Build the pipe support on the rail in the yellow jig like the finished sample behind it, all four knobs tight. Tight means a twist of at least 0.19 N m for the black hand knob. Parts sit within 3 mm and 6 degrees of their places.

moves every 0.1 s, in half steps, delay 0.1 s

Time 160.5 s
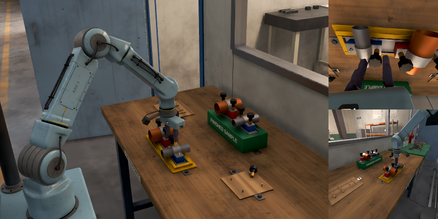C525 R496678570500600501440500580037e439575543

R494500483500384500500
R498500484500388500500
R502500483498386501500
R504500483500386500500
R509500487501386502500
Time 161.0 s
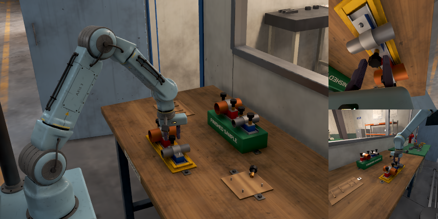C525 R494678565500600500404500473037e445571531

R514500490500390500500e527502470
R514502496500408500500e522504480
R508500500500432500500
R504500501500464500500
hold
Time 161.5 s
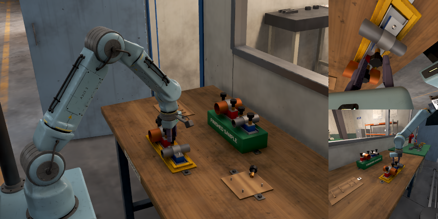C525 R497678563500600501463501407037e452572524

R500500500
hold
R500500500500504500480
R499500502500526500500
R497500505500552500500
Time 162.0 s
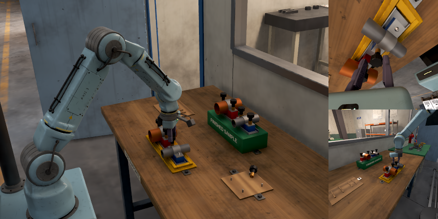C525 R497678563500600501467501406034e452572523

R493500506500582500500
R491500506500602500500
R494500508500610500500
R494500510500612500490e471502539
R499498511500610500500e471506541
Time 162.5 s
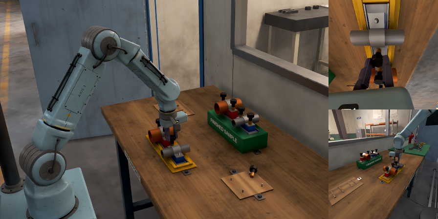C525 R496678565500600501410500457024e447572530

R499498511500612500500e473508540
R503498510500612500500
R504498509500610500500
R506498509500612500500
R508498506500612500500
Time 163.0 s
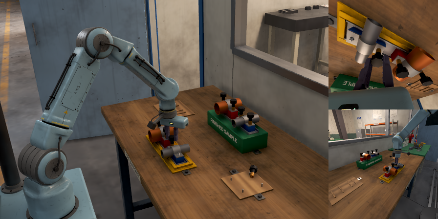C525 R496678568500600501413500549024e441574541

R510498506500610500500
R511498503500610500500e477522545
R510498499500610500500
R512496499499612498500
R509496496499610498500
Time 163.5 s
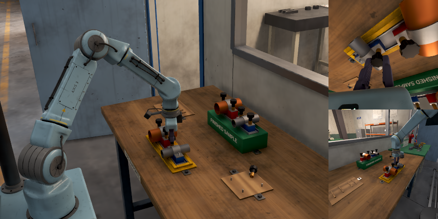C525 R499679569500600501501499600024e435579552

R509496494500610500500
R508496492500610500500
R506496490500610500500e480534542
R503496489500612500500e479538545
R501496489499612498500
